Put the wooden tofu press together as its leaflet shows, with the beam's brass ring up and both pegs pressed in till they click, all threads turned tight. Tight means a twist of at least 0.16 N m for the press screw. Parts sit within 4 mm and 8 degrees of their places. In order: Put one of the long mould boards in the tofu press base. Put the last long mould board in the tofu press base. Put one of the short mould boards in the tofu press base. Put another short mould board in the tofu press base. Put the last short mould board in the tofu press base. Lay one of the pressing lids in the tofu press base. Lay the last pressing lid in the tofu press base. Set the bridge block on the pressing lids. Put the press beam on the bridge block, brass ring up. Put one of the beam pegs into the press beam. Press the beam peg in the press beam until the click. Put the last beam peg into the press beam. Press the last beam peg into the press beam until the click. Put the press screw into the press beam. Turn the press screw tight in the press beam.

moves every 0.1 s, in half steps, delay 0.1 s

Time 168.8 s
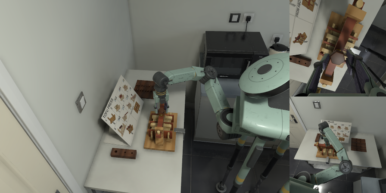C543 R511748483500600500595500531050e586717523

R500500500501390502500e498502501
R499500498500392500500e500498500
R500500500500390500500e499500498
R500500500500390500500e500500500
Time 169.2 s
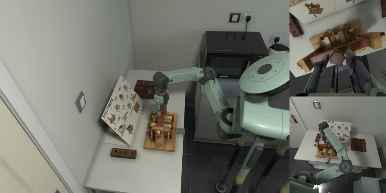C543 R511748482500600500541500591050e585718523

R500500500500390500500e500500500
R500500500500390500500e498502501
R500500500500390500500e502498499
R500500500500390500500e500500500
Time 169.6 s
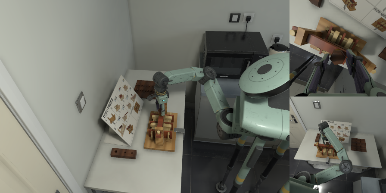C543 R511748482500600500460500592050e585718523

R500500500501388502500e500502500
R500500500501388502500e500500500
R500500500500388500500e498502501
R500500500500388500500e500498500
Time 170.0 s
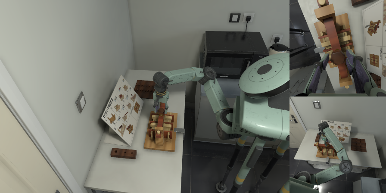C543 R511748482499600500405499532050e585718523

R500500500500390500500e505490496
R500500500502390499500e502498499
R500500500500388500500e502498499
R500500500500390500500e501502502
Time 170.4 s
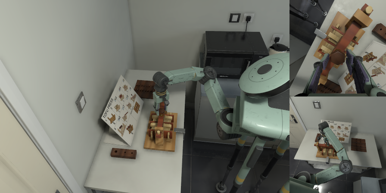C543 R511748482500600500413500451050e585718523

R500498500501396502500e500500500
R500500500500418500500
R500500500500442500500e494508502
R500500500500464500500
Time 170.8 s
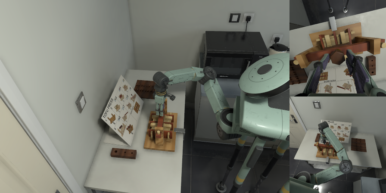C543 R511748482500600500469500405050e585719524

R500500500500480500477e504494499
R500502500500490500500
hold
hold
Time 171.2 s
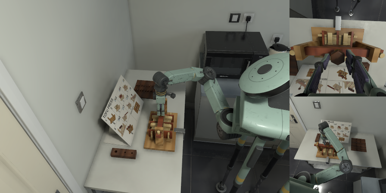C543 R511748482500600500487500401044e585718524

hold
hold
hold
hold
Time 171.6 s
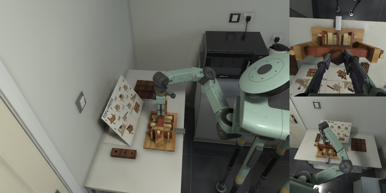C543 R511748482500600500488500401037e585718524

R500498500500508500500
R500500500500548500500
R500500500500588500500e522458486
R500500500500606500500
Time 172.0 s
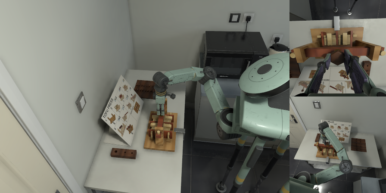C543 R511748482500600500472500404037e586717523

R500500500500610500500e518466487
R500500500500608500500e505486494
R500500500500610500500e502498499
R500500500500610500500e500502500
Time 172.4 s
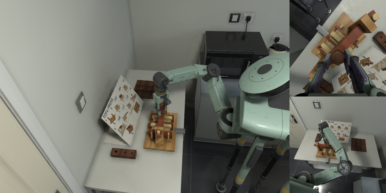C543 R511749482500600500411500454037e590709520

R500500500500612500500e501502502
R500500500500610500500e500502503
R500500500500612500500e501502502
R500500500498612501500e505494496
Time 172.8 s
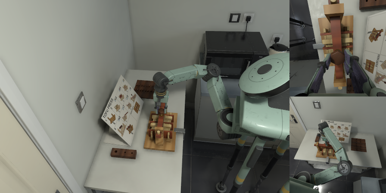C543 R511749482500600500406500534037e590710520

R500500500498612501500e504498499
R500500500500612500500e498506504
R500500500500608500500e500500500
R500500500498610501500e503500500
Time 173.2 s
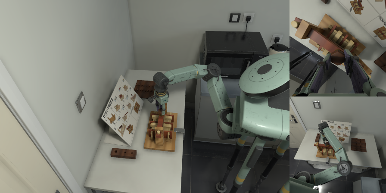C543 R511749482500600500463499593037e590709520

R500500500498610501500e500506503
R500500500498612501500e500500500
R498500501499612498500e500500500
R500500500500610500500e497506502
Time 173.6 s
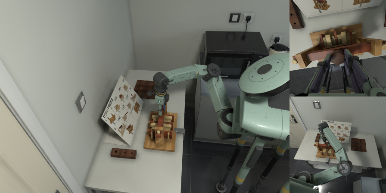C543 R511749482500600500544500590037e590709520

R500500500500612500500e503500500
R500500500498610501500e503498500
R500500500500610500500e500504503
R500500500500612500500e502498499
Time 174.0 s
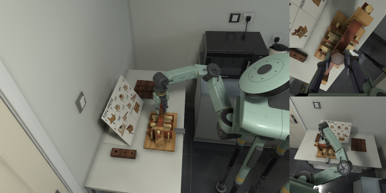C543 R511749482500600500596500528037e590709520

R500500500500606500500e505492496
R500500500500584500500e502498499
R500500500500556500500
R498500501500534500500
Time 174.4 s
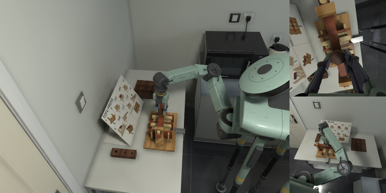C543 R511749482500600500589500455037e590709520

R500500500500520500500
R500500500500510500500
hold
hold
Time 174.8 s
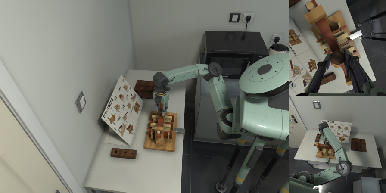C543 R511749483500600500579500439037e591707519

R500500500500500500513
hold
hold
hold
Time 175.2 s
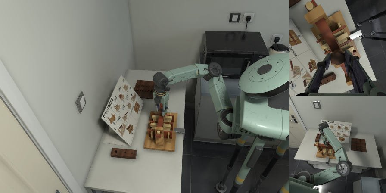C543 R511749483500600500579500439041e591707519

hold
hold
R500500500500492500500
R500500500500452500500e488528514
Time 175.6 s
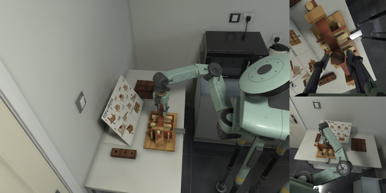C543 R511749483500600500579500439050e591707519

R500500500501412502500
R500502500500394500500
R500500500500390500500
R499500498500388500500e486526508
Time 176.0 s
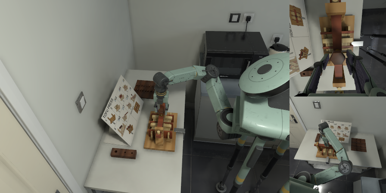C543 R511749483500600500599500489050e588715522

R500500500502390499500e492510503
R500500500501388502500e497502500
R500500500500392500500e503498500
R500500500500392500500e498504501
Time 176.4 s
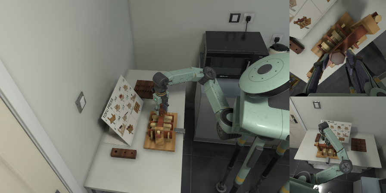C543 R511749482500600500574500567050e585718524

R499500498500390500500e502496499
R500500500500390500500e500500500
R501498502500388500500e500500500
R500500500500390500500e502498499
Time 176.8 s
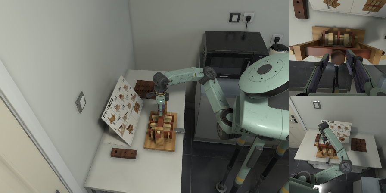C543 R511749482500600500500500600050e585718524

R500500500501388502500e500502500
R500500500501390502500e503498500
R500500500500390500500e498502501
R500500500500390500500e500500500
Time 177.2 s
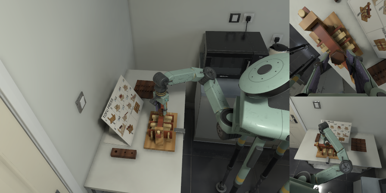C543 R511749483499600500426500567050e586718524

R500500500500388500500e502498499
R500500500500388500500e502496499
R500500500500388500500e502494499
R500500500500390500500e503492498
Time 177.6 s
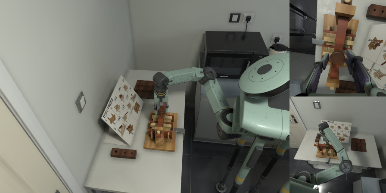C543 R511749483500600500400500491050e586718524

R500500500501392502500e497502500
R500500500501388502500e500500500
R500500500500392500500e496504501
R500500500502418499500e502496499
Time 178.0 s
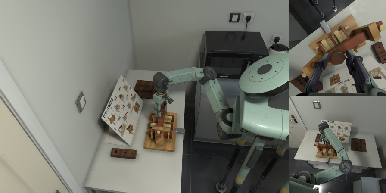C543 R511749483499600500448500415050e586718524

R500500500500442500500e503492498
R500500500500466500500
R500500500500480500477
R500502500500490500500
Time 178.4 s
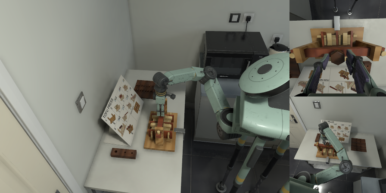C543 R511749482500600500483500401050e586717523

hold
hold
hold
hold
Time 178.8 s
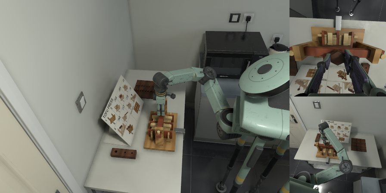C543 R511749482500600500487500401037e586718524

hold
hold
R500498500500508500500
R500500500500546500500
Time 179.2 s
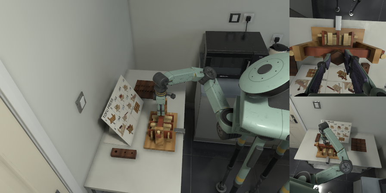C543 R511749482500600500487500401037e586718524

R500500500500588500500e522458486
R500500500500606500500
R500500500500610500500e514474489
R500500500500612500500e508488494
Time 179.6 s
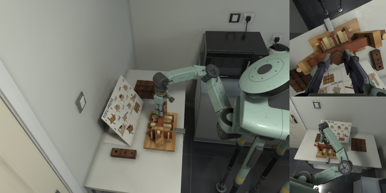C543 R511749482500600500438500422037e589711521

R500500500500610500500e503496498
R500500500500610500500e498506504
R500500500500608500500e501502502
R500500500500610500500e502498499
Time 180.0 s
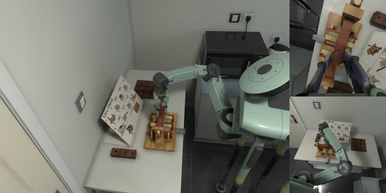C543 R511750482500600500400500494037e590710521

R500500500500612500500e500500500
R500500500500608500500e501500502
R500500500498610501500e500500500
R500500500498610501500e501502502
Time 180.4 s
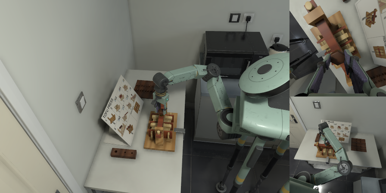C543 R511750482500600500428500570037e590710521

R500500500500610500500e500502500
R500500500500614500500e500502500
R500500500498612501500e501504502
R500500500498610501500e504494499
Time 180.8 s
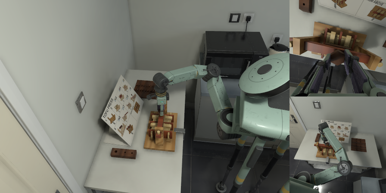C543 R511750482500600500504500600037e590710520

R500500500500608500500e503498500
R500500500500612500500e497506502
R500500500500612500500e500500500
R500500500498612501500e500500500
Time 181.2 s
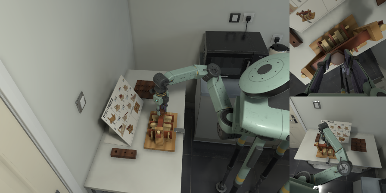C543 R511750482500600500576500565037e590710521

R500500500500610500500e500506503
R500500500500610500500e502498499
R498500501500604500500e505492496
R500500500500582500500e502498499
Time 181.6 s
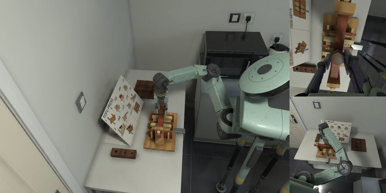C543 R511750482500600500599500486037e590710521

R500500500500558500500
R500500500500536500500
R500500500500522500500
hold
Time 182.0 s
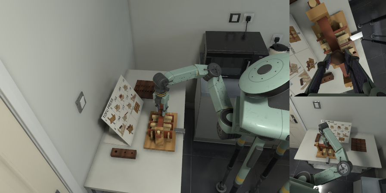C543 R511750482500600500582500443037e591708520

R500500500500502500500
hold
hold
R500500500500500500513
hold
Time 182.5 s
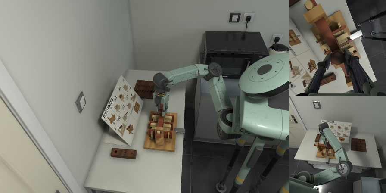C543 R511750482500600500580500439037e591707519

hold
hold
hold
hold
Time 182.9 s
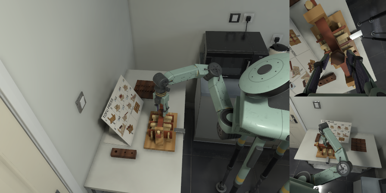C543 R511750482500600500580500439050e591707519

R500500500500476500500
R500500500500430500500e483538518
R500500500500400500500
R498502501500390500500
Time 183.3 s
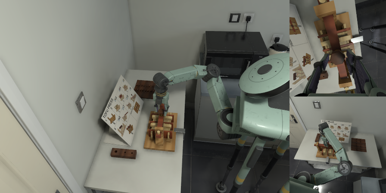C543 R511750482500600500595500470050e590711521

R500500500500392500500e481534512
R500500500500390500500e489518506
R500500500501390502500e500500500
R499500498501388502500e498504501
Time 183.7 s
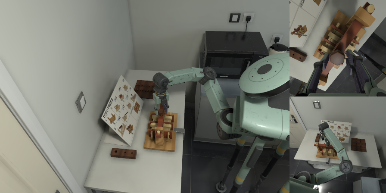C543 R511750483500600500587500549050e586718524

R500500500500388500500e500500500
R500500500500388500500e502498499
R500500500500390500500e500500500
R502500499500392500500e502496499
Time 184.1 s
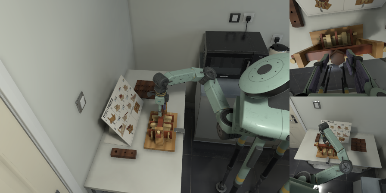C543 R511750483500600500521500598050e586718524

R500500500500390500500e498502501
R500500500501390502500e500500500
R500500500500390500500e500500500
R500500500500388500500e500500500
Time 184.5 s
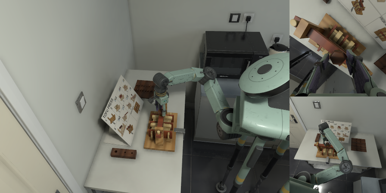C543 R511750482500600500442500581050e586719524

R500500500500390500500e502496499
R500500500500390500500e498504501
R500500500500390500500e500500500
R500500500501390502500e502498499
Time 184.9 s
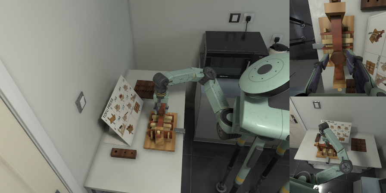C543 R511750482500600500401500511050e586719524

R500500500501392502500e500500500
R500500500500388500500e500498500
R500500500500388500500e497502500
R500500500500388500500e499498498
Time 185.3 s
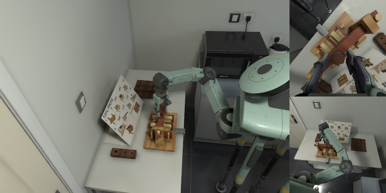C543 R511750482500600500425500434050e586719524

R500500500500404500500e497502500
R500500500500430500500e503492498
R500500500500456500500e506486495
R500498500501474502500
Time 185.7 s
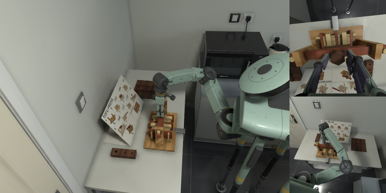C543 R511750482500600499478499402050e586718524

R500500500501486502477
R500502500500494500500
hold
R500500500
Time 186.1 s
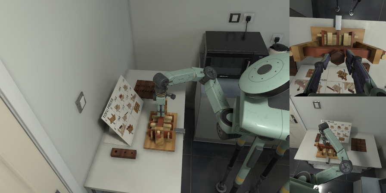C543 R511750482499600500488500401043e586718524

hold
hold
hold
hold
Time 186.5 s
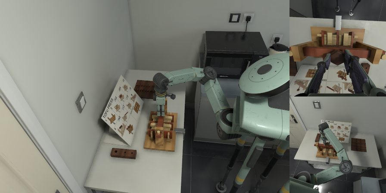C543 R511750482500600500487500401037e586718524

R500500500500526500500
R500500500500570500500
R500500500500600500500e524450482
R501500502500608500500e521458484
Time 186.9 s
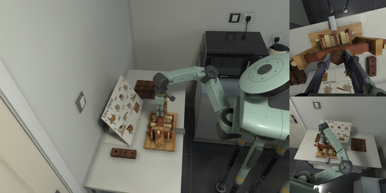C543 R511750482500600500455500411037e588715523

R501500502500612500500e510482493
R500500500500610500500e498504501
R500500500499608498500e497502500
R500500500500612500500e500500500
